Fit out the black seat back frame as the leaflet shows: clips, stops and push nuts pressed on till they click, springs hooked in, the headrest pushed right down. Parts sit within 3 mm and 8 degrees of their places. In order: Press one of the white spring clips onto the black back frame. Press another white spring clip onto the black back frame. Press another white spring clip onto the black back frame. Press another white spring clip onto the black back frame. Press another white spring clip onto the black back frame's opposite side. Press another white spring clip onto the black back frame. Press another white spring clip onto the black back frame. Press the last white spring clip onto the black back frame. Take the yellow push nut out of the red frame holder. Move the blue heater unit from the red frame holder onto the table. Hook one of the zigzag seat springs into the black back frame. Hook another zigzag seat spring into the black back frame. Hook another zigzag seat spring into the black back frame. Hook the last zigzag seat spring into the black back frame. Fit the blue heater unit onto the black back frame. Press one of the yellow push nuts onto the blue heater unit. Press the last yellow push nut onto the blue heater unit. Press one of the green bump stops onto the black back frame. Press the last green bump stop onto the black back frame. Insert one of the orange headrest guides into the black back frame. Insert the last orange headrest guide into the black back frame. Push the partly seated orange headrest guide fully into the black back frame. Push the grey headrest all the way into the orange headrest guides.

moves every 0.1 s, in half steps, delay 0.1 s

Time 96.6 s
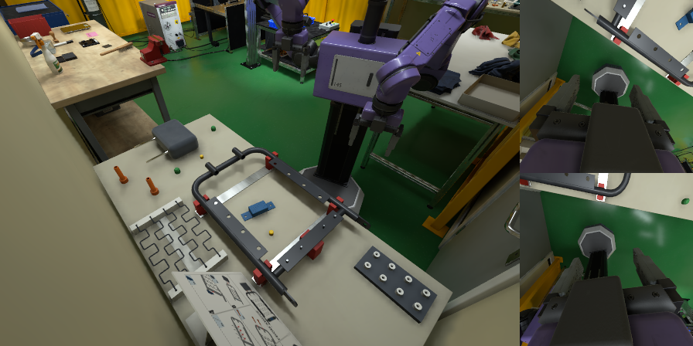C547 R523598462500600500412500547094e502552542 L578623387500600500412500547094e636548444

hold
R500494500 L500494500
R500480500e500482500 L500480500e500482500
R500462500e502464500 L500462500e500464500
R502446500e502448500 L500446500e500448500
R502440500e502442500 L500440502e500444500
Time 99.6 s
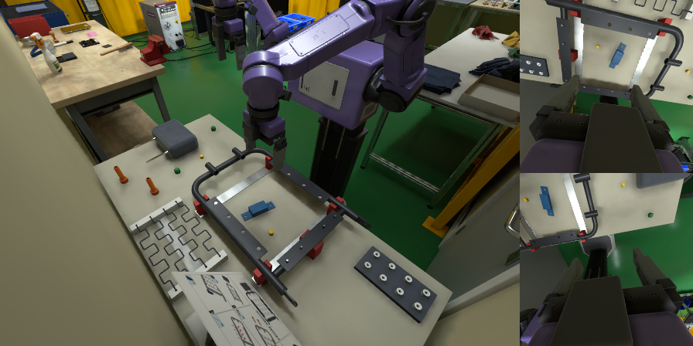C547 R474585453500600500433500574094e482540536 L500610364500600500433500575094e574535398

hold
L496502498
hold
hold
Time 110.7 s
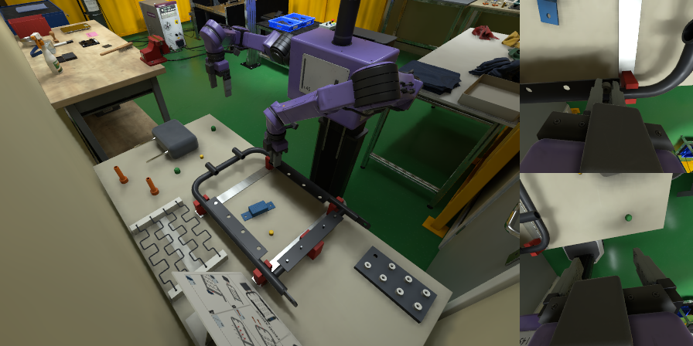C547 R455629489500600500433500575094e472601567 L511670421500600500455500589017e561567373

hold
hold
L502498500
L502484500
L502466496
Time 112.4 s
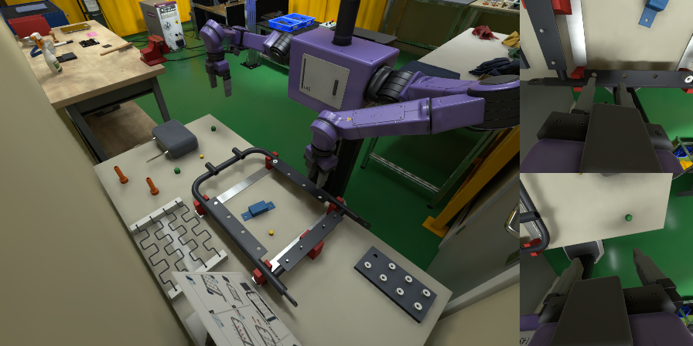C547 R455629489500600500433500574094e472601567 L544655380499600501446499584040e616568357

L604518378498490498500e654632531
L603522380500492498500
L601526382500492498500e610688560
L601530382498492496500e581678569
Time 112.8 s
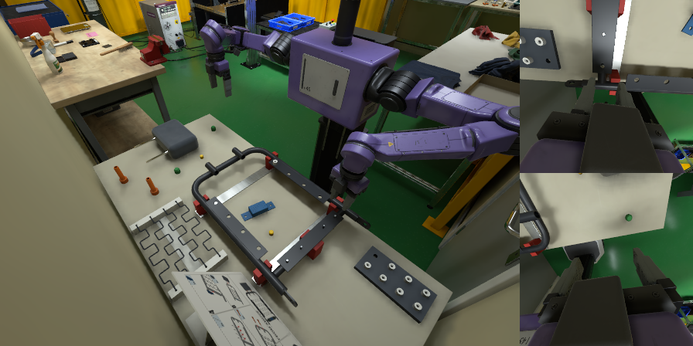C547 R455629489500600500433500574094e472601567 L561658360498600501442498581040e643588361

L603534380498490496500
L603538380498490496500
L603546382498490496500e524578553
L601554386498490496500e514558540
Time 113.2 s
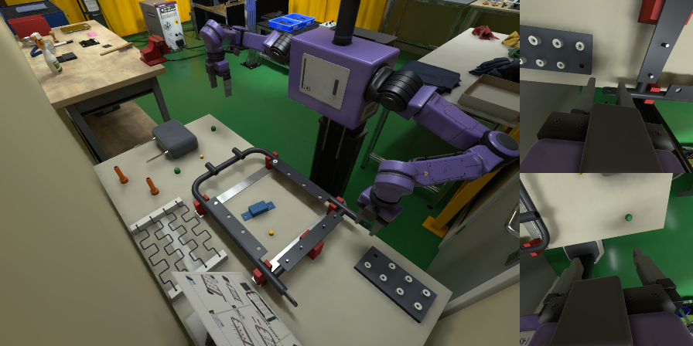C547 R455629489500600500433500574094e472601567 L577663341498600501438498579040e654615372

L590562397498490496500e505550531
L576566412e498540520
L553564439498494498500e497530514
L532556465e497514506
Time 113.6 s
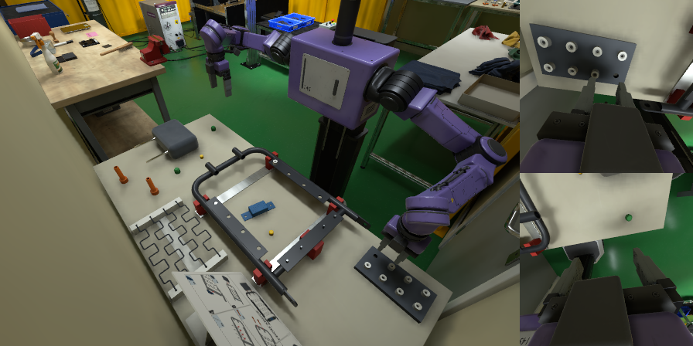C547 R455629489500600500433500574094e472601567 L591673325499600501435499576040e656623378

L516536484e502500502
L507518495e502496500
hold
hold
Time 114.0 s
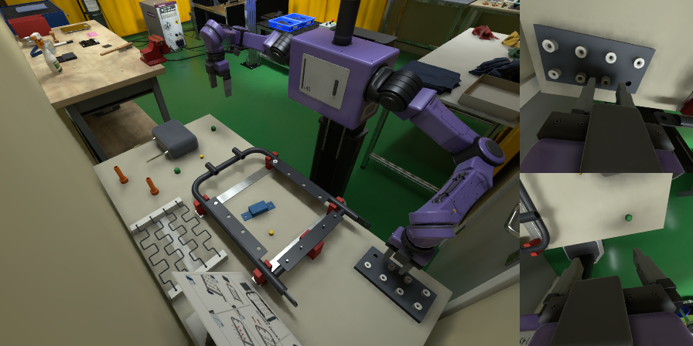C547 R455629489500600500433500574094e472601567 L594678322500600501434499575040e655625379

hold
L502514500
L504528502
L504538502
L502536502e497516508
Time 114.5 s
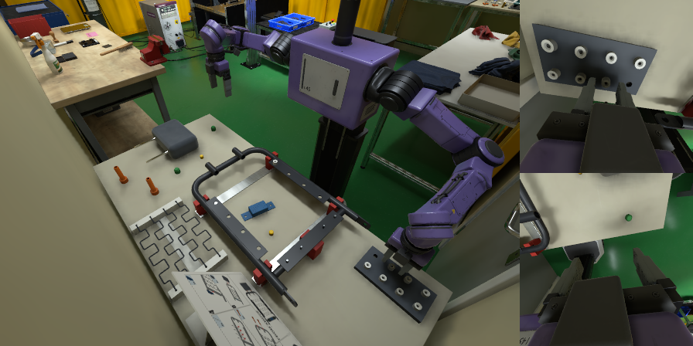C547 R455629489500600500433500574094e472601567 L594680322500600500433500575040e656625379

L500526500e495514506
L500514500498500500460
hold
hold
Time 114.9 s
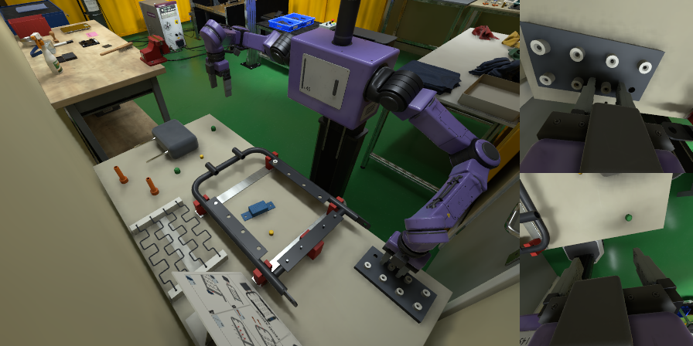C547 R455629489500600500433500574094e472601567 L594685322500600500434500575038e655627380

hold
L500496500
L500482500
L498460504
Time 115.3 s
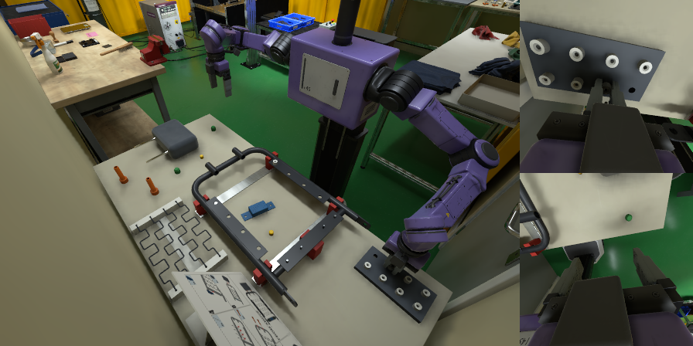C547 R455629489500600500433500574094e472601567 L594685322500600500434500575017e655628380

L484434520500502500500e507476491
L465416543500504500500e507468487
L440414570500508498500e504462480
L421418594502510498500e497452470
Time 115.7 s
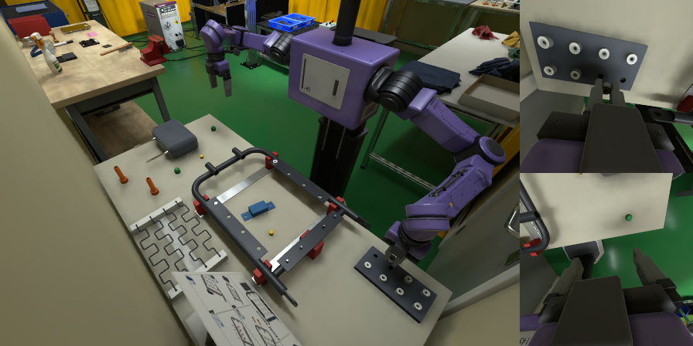C547 R455629489500600500433500575094e472601567 L591675326500600499434501575017e656625380

L408430611502510498500e490442461
L400440620502510500500e479430449
L396450624502510502500
L396456626502512502500
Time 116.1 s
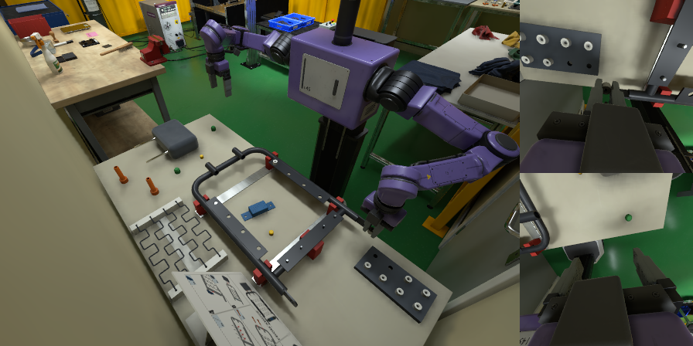C547 R455629489500600500433500574094e472601567 L576663343501600499439501579017e655616374

L396462626502512502500
L398468626502510500500
L396472628502510500500
L393478629502510502500e343338467
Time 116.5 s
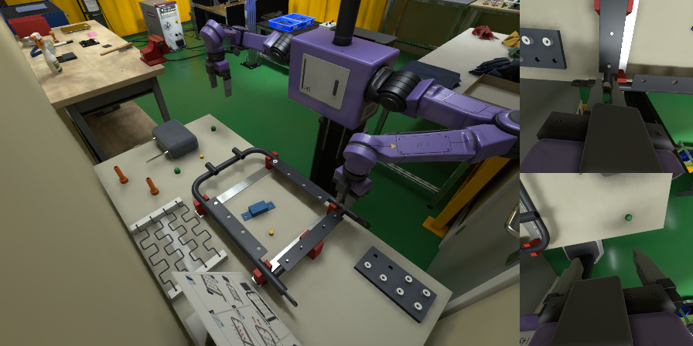C547 R455629489500600500433500574094e472601567 L560657363501600498444502583017e644591362

L391482631504512502500e333378482
L391488631504512502500e329410496
L393496631504512502500e324430511
L393506629504512502500e324450523
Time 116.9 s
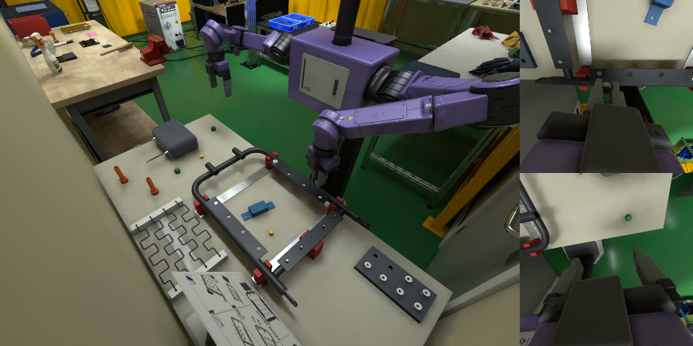C547 R455629489500600500433500574094e472601567 L542654384502600499449502586017e617566357

L400522620502510502500e334472530
L414536607504508502500e352494532
L439546576502506502500e389510524
L465546544
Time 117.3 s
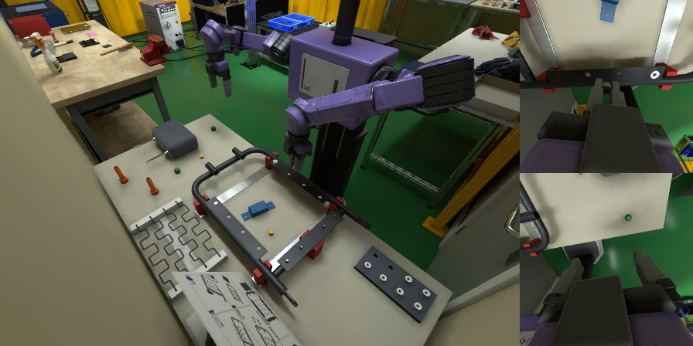C547 R455629489500600500433500575094e472601567 L526659404502600499454502589017e584560363

L484532518502502504500
L493518505
hold
L500502500500500500500
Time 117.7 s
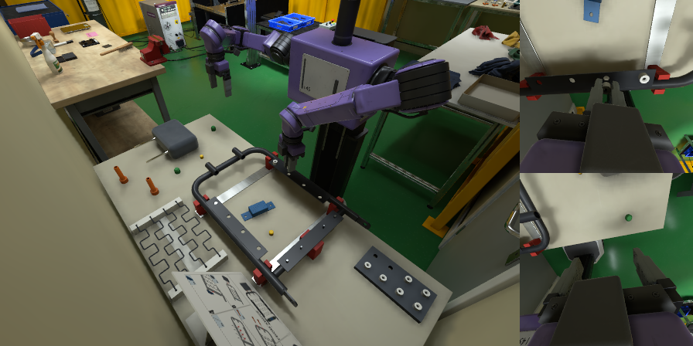C547 R455629489500600500433500574094e472601567 L524663407500600500455500589017e579562364

L500500500
hold
L500506500
L500520500
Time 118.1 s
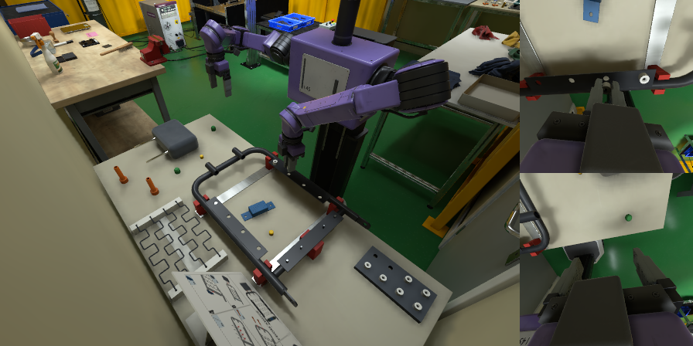C547 R455629489500600500433500574094e472601567 L523663407500600500455500589017e579562364

L500532500
L500536500
L500532500
L500528500
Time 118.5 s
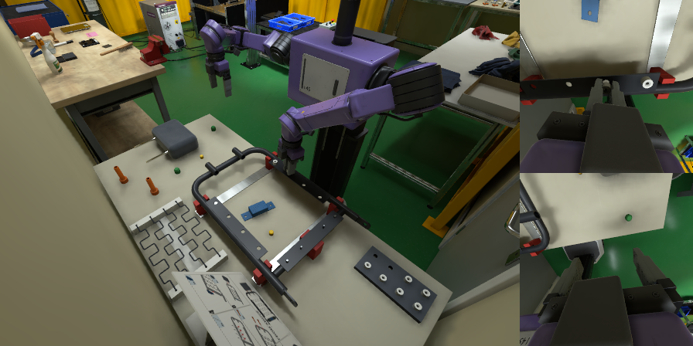C547 R455629489500600500433500575094e472601567 L523668407501600500455500589017e576564364

L500522498
hold
L500510500
hold
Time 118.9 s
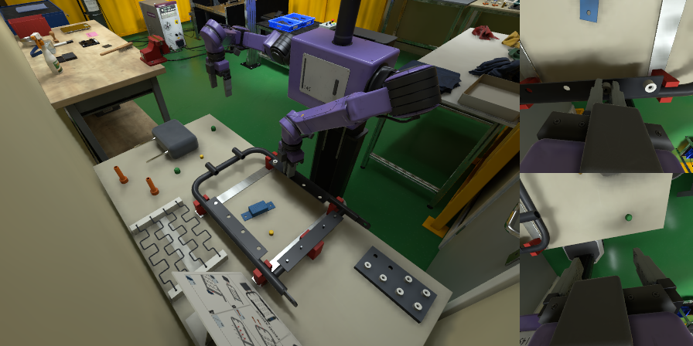C547 R455629489500600500433500574094e472601567 L523670406500600500455500589017e576565364

hold
L500506500e500510496
L500502500
L500498500
L500496500
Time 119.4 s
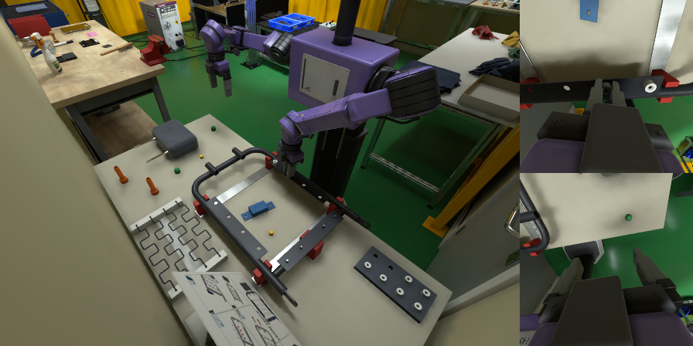C547 R455629489500600500433500574094e472601567 L523670406500600500455500589017e576566364

hold
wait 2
L500498500
L500500500500500500523
hold
